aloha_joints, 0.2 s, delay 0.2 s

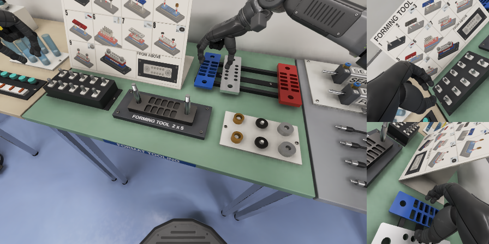R joints 107 31 -91 68 116 -62 -34, 629 -102 68, -1 3 -100, 40 92 3, 68, tips 15 5 124, 24 88 125, 6 89 125, -10 40 66, -21 39 60. L joints 107 71 -74 86 102 -72 -16, 555 399 142, 6 -4 -100, -85 52 -7, 18, tips 15 -31 124, 24 -64 126, 6 -63 125, -10 -40 66, -21 -39 60. Torso joints 176. Camera 160 1 396, 58 0 -82, 0 -100 0
[1.862, 1.237, -1.295, 1.493, 1.777, -1.265, -0.281, 0.19, 0.015, -0.031, 0.124, 0.024, -0.064, 0.126, 0.006, -0.063, 0.125, -0.010, -0.040, 0.066, -0.021, -0.039, 0.060, 1.876, 0.549, -1.592, 1.193, 2.026, -1.084, -0.585, 0.71, 0.015, 0.005, 0.124, 0.024, 0.088, 0.125, 0.006, 0.089, 0.125, -0.010, 0.040, 0.066, -0.021, 0.039, 0.060, 0.176]

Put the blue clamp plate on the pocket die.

[1.861, 1.238, -1.296, 1.496, 1.777, -1.263, -0.279, 0.19, 0.015, -0.030, 0.124, 0.024, -0.064, 0.126, 0.006, -0.063, 0.125, -0.010, -0.040, 0.067, -0.021, -0.039, 0.060, 1.798, 0.446, -1.539, 0.997, 2.071, -1.141, -0.824, 0.72, 0.015, 0.004, 0.124, 0.024, 0.088, 0.126, 0.006, 0.089, 0.125, -0.010, 0.040, 0.066, -0.021, 0.039, 0.060, 0.176]
